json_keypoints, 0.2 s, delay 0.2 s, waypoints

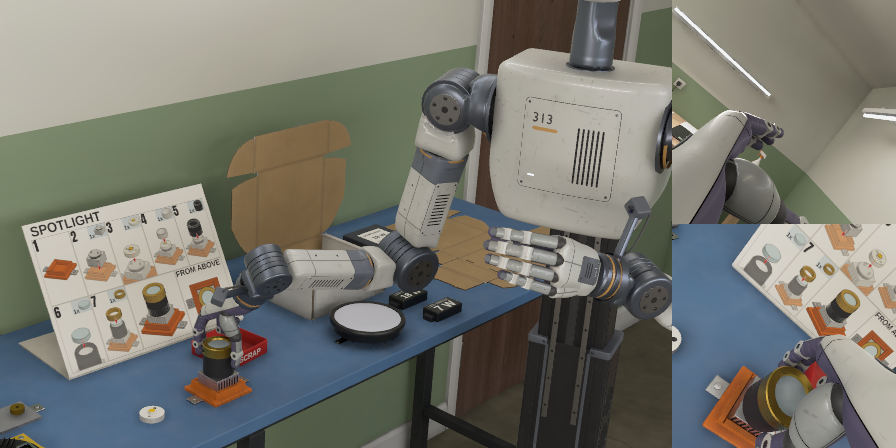R 331 -550 78, 1 0 -100, -23 -97 -1, 69, tips 15 5 124, 24 89 126, 7 89 125, -10 40 66, -21 39 60. L 597 42 523, 22 -97 10, -89 -24 -39, 96, tips 15 12 123, 21 -106 124, 4 -106 125, -13 -107 122, -28 -104 102. Base. Camera 1896 445 1043, -84 -41 -35, -45 89 4
{"right": {"points": [329.2, -549.9, 197.7, 340.5, -506.4, 78.0, 320.5, -592.6, 77.5], "thumb": [15.1, 5.3, 124.2], "index": [23.6, 88.8, 125.6], "middle": [6.6, 88.9, 125.2], "ring": [-9.9, 40.0, 66.0], "little": [-21.3, 38.8, 60.0]}, "left": {"points": [569.8, 158.0, 510.9, 545.2, 27.4, 499.9, 648.0, 55.8, 545.5], "thumb": [15.0, 12.0, 123.1], "index": [21.1, -105.7, 124.2], "middle": [4.0, -106.2, 125.3], "ring": [-12.6, -106.9, 121.5], "little": [-28.1, -104.4, 102.2]}, "base": [0.0, 0.0, 0.000]}

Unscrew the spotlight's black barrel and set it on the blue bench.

{"right": {"points": [331.3, -549.3, 197.4, 360.8, -516.2, 77.5, 301.8, -581.8, 77.3], "thumb": [15.0, 5.6, 124.2], "index": [23.7, 89.0, 125.6], "middle": [6.6, 89.0, 125.2], "ring": [-10.0, 40.2, 65.9], "little": [-21.8, 39.7, 59.0]}, "left": {"points": [570.2, 157.7, 511.5, 545.5, 27.2, 500.5, 648.3, 55.4, 546.1]}, "base": [0.4, -0.1, 0.001]}
